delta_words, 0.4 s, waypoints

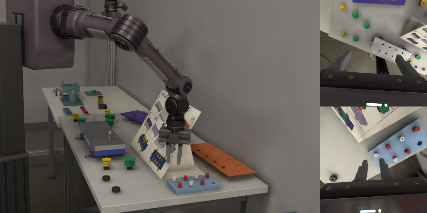R 72 540 1415, -1 100 1, 99 1 -16, 28. L -239 146 2061, 0 100 0, 64 0 -77, 110. Base. Camera 640, 1 23 97, 100 -4 0

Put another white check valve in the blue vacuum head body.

R right 7 down 11 near 7 tipaway 0 L left 1 away 1 tipaway 0 B500500500
